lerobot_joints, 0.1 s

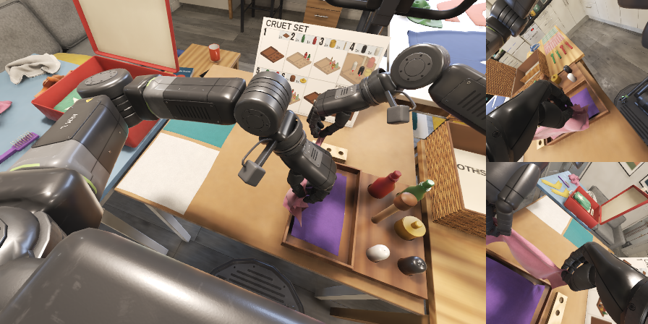R joints 85 32 -81 90 103 -64 -35, 477 -34 201, 0 0 -100, 3 100 0, 0, tips 15 44 122, 20 57 125, 4 54 125, -12 50 121, -28 53 109. L joints 76 31 -75 126 82 -66 1, 296 -22 203, 0 0 -100, 3 100 0, 0, tips 16 -45 122, 21 -58 126, 4 -54 124, -13 -52 122, -28 -53 110. Torso joints 290. Base. Head 20 54. Camera 81 25 607, 51 20 -84, 34 -94 -2
{"right_j1.pos": 84.6, "right_j2.pos": 32.2, "right_j3.pos": -80.7, "right_j4.pos": 90.4, "right_j5.pos": 103.4, "right_j6.pos": -63.9, "right_j7.pos": -34.8, "right_grip.pos": 0, "right_thumb_x.pos": 15.3, "right_thumb_y.pos": 44.1, "right_thumb_z.pos": 121.7, "right_index_x.pos": 20.3, "right_index_y.pos": 56.6, "right_index_z.pos": 124.9, "right_middle_x.pos": 3.9, "right_middle_y.pos": 53.6, "right_middle_z.pos": 124.7, "right_ring_x.pos": -12.1, "right_ring_y.pos": 50.5, "right_ring_z.pos": 121.1, "right_little_x.pos": -28.0, "right_little_y.pos": 53.0, "right_little_z.pos": 109.3, "left_j1.pos": 76.2, "left_j2.pos": 31.3, "left_j3.pos": -75.1, "left_j4.pos": 126.1, "left_j5.pos": 81.8, "left_j6.pos": -66.3, "left_j7.pos": 0.6, "left_grip.pos": 0, "left_thumb_x.pos": 16.4, "left_thumb_y.pos": -45.0, "left_thumb_z.pos": 121.7, "left_index_x.pos": 21.3, "left_index_y.pos": -58.2, "left_index_z.pos": 125.5, "left_middle_x.pos": 4.1, "left_middle_y.pos": -53.9, "left_middle_z.pos": 123.9, "left_ring_x.pos": -12.8, "left_ring_y.pos": -51.6, "left_ring_z.pos": 121.8, "left_little_x.pos": -27.7, "left_little_y.pos": -53.2, "left_little_z.pos": 109.5, "t1.pos": 289.7, "forward.pos": 0.0, "left.pos": 0.0, "turn_left.pos": 0.0, "pan.pos": 20.1, "tilt.pos": 54.3}

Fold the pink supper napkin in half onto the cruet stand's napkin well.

{"right_j1.pos": 84.7, "right_j2.pos": 27.5, "right_j3.pos": -81.0, "right_j4.pos": 88.4, "right_j5.pos": 101.5, "right_j6.pos": -62.9, "right_j7.pos": -31.9, "right_grip.pos": 0, "right_thumb_x.pos": 16.7, "right_thumb_y.pos": 56.0, "right_thumb_z.pos": 116.6, "right_index_x.pos": 19.9, "right_index_y.pos": 46.5, "right_index_z.pos": 121.0, "right_middle_x.pos": 4.2, "right_middle_y.pos": 49.1, "right_middle_z.pos": 122.5, "right_ring_x.pos": -12.1, "right_ring_y.pos": 50.5, "right_ring_z.pos": 121.1, "right_little_x.pos": -28.0, "right_little_y.pos": 52.9, "right_little_z.pos": 109.3, "left_j1.pos": 75.2, "left_j2.pos": 37.4, "left_j3.pos": -73.7, "left_j4.pos": 128.4, "left_j5.pos": 84.7, "left_j6.pos": -66.2, "left_j7.pos": -3.5, "left_grip.pos": 0, "left_thumb_x.pos": 17.4, "left_thumb_y.pos": -56.4, "left_thumb_z.pos": 116.6, "left_index_x.pos": 20.4, "left_index_y.pos": -46.5, "left_index_z.pos": 121.2, "left_middle_x.pos": 4.4, "left_middle_y.pos": -52.1, "left_middle_z.pos": 123.1, "left_ring_x.pos": -12.8, "left_ring_y.pos": -51.2, "left_ring_z.pos": 121.7, "left_little_x.pos": -27.7, "left_little_y.pos": -53.1, "left_little_z.pos": 109.5, "t1.pos": 289.8, "forward.pos": 0.0, "left.pos": 0.1, "turn_left.pos": 0.0, "pan.pos": 20.0, "tilt.pos": 54.3}
